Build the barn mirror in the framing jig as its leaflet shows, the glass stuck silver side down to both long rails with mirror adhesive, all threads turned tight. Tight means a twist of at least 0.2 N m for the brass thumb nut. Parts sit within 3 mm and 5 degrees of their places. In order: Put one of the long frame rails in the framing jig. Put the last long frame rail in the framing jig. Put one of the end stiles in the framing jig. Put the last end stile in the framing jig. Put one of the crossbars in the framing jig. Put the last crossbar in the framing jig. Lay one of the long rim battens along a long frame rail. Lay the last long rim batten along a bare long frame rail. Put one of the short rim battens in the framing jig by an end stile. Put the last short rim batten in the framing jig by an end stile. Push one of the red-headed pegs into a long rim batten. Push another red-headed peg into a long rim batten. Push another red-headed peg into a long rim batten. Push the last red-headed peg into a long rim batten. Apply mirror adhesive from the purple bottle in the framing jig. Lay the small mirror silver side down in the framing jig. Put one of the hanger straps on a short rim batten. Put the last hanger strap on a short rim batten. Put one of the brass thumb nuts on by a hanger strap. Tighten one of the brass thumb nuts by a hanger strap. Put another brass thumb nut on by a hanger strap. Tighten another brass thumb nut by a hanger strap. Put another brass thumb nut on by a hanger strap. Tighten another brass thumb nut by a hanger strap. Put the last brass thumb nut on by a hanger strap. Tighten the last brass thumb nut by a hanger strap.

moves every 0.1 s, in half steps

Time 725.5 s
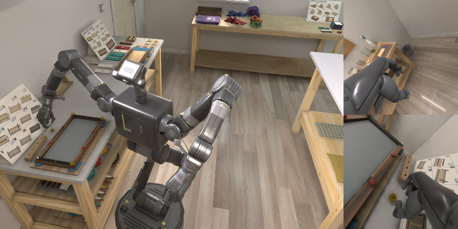C539 R309773555500600500480500402020t516522606i517570607m506544574r490540566l479539559e358666575 L504717388500600500575500566046t515484624i524423625m506423625r490460566l478461560e558646467

R501554498500502500500t501500500i500502500m500500501r500500501l500500501
R500546500t500498501i499505501m500500502r500500501l500500501
R501532498
R501520498
R502514496t500499500
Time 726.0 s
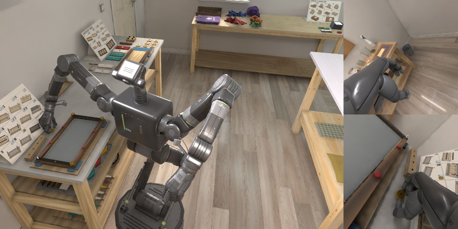C539 R309784555500600500479500402020t517523606i517572607m506544574r490540566l478539560e354673577 L504717388500600500575500566046t515484624i524423625m506423625r490460566l478461560e558646467

R501508498
R501504498
hold
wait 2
R499500497
hold
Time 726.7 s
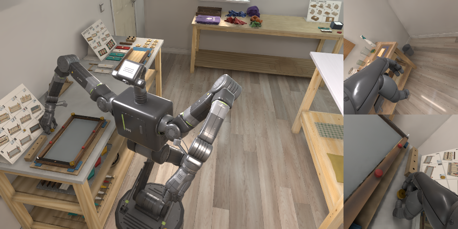C539 R309785555500600500479500402020t517522606i517572607m506544574r490540566l478539560e354675578 L504717388500600500575500566046t515484624i524423625m506423625r490460566l478461560e558646467

R501502498
hold
R502500496
Ri500500501
hold
Ri500500501
Ri500500501
Rt500505500i500495500
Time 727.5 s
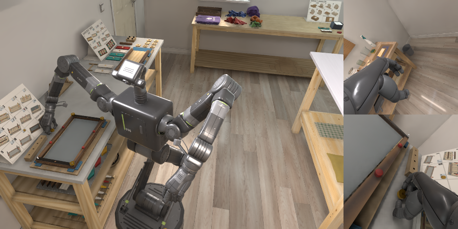C539 R309786555500600500479500402020t517522606i517571607m506544574r490540566l478539560e354675578 L504717388500600500575500566046t515484624i524423625m506423625r490460566l478461560e558646467

hold
Ri501495500
Ri501495500
Rt501501500
Rt500498500i499500500
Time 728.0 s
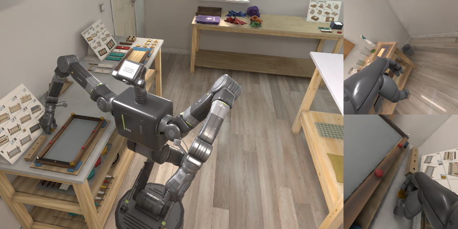C539 R309786555500600500479500402012t517527606i518565608m506544574r490540566l478539560e354675578 L504717388500600500575500566046t515484624i524423625m506423625r490460566l478461560e558646467

R500502500t500501499i500499499m500500498r500500498l501500499
Rt500504498i500497498m500500497r500500497l501500497
R499500497t500503499m500500497r500500497
Rt501504499i501495499m500500497r500500497l501500497
R499500497m500500497r500500497
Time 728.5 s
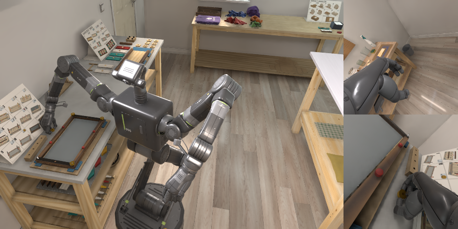C539 R309786555500600500479500402011t517528606i518564606m506544571r490540563l479539556e354675578 L504717388500600500575500566046t515484624i524423625m506423625r490460566l478461560e558646467

Ri501495499m500500497r500500497l501501498
Rt500503499m500500497r500500497l500500498
Rm500500497l500500498
R501502498m500500497r500501497l500500498
hold
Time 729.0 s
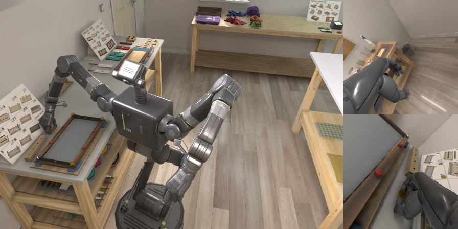C539 R309786555500600500479500402010t518529606i518564607m506544566r490540558l479539553e354675578 L504717388500600500575500566046t515484624i524423625m506423625r490460566l478461560e558646467

Rm500501497l500501499
hold
Rr500499500l500501499
Ri501496499
hold
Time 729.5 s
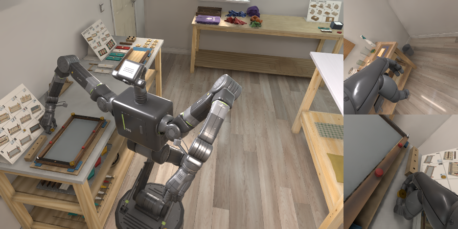C539 R309786555500600500479500402010t518529606i518564607m506545563r490540557l478541551e354675578 L504717388500600500575500566046t515484624i524423625m506423625r490460566l478461560e558646467

Ri500496499r499499501
hold
Rr500499501
Rt500502499i500497499
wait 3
R499488497
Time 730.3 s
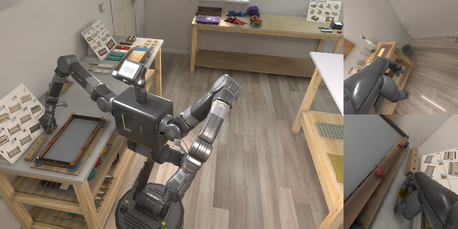C539 R309786555500600500479500402010t517529606i518565607m506545563r490539558l478541551e354675578 L504717388500600500575500566046t515484624i524423625m506423625r490460566l478461560e558646467

R499472497
R499452497r500499500
R502436496
R503428495501498498500
R503428488501496498500
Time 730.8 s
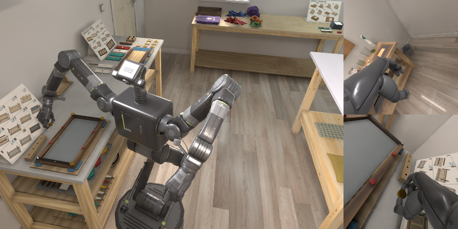C539 R309772555500600500480500402010t517529606i518565607m506545563r490538558l478541551e358666575 L504717388500600500575500566046t515484624i524423625m506423625r490460566l478461560e558646467

R503434470500490500500
R505440447500482500500
R509456423500472500500
R510474406500468500500
R510486397500464500500
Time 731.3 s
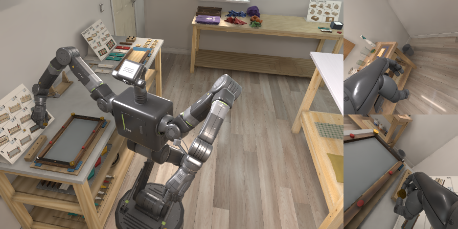C539 R311761537500600500502500400010t517529606i518565607m506545563r490538558l478541551e360658567 L504717388500600500575500566046t515484624i524423625m506423625r490460566l478461560e558646467

R511488395500462500500
R511488395498462499500
R512488393498462499500
R512490393498464499500
R513490396498464499500
